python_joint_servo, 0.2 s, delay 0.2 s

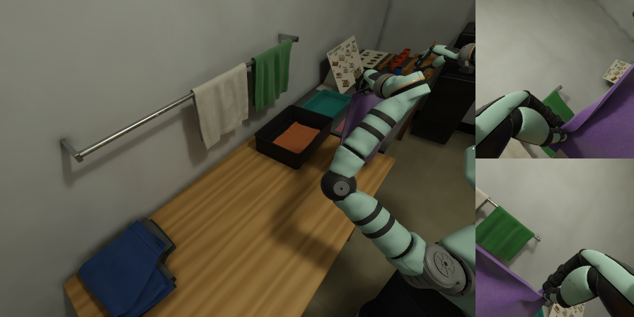R joints 143 61 -53 84 100 -104 84, 605 -112 1265, 54 18 -82, 83 4 55, 0, tips 10 32 105, 18 39 104, 7 44 106. L joints 136 61 -45 90 98 -109 87, 603 120 1247, 54 -17 -82, -83 5 -56, 0, tips 12 -31 106, 18 -43 106, 2 -43 106. Torso joints 71. Base. Camera 67 730 1644, 70 -21 -68, -36 -93 -9
right.servo_j([2.491, 1.063, -0.922, 1.473, 1.741, -1.819, 1.474])
right.gripper.move(0.000)
right.move_thumb(0.010, 0.032, 0.105)
right.move_index(0.018, 0.039, 0.104)
right.move_middle(0.007, 0.044, 0.106)
left.servo_j([2.372, 1.067, -0.784, 1.564, 1.711, -1.902, 1.513])
left.gripper.move(0.000)
left.move_thumb(0.012, -0.031, 0.106)
left.move_index(0.018, -0.043, 0.106)
left.move_middle(0.002, -0.043, 0.106)
torso.move(0.071)
base.move(0.000, 0.000, 0.000)

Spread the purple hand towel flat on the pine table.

right.servo_j([2.551, 1.018, -0.899, 1.351, 1.695, -1.808, 1.402])
right.move_thumb(0.017, 0.064, 0.088)
right.move_index(0.015, 0.022, 0.095)
right.move_middle(0.004, 0.032, 0.100)
left.servo_j([2.446, 1.008, -0.772, 1.441, 1.656, -1.891, 1.456])
left.move_thumb(0.017, -0.066, 0.087)
left.move_index(0.015, -0.020, 0.093)
left.move_middle(0.004, -0.032, 0.099)
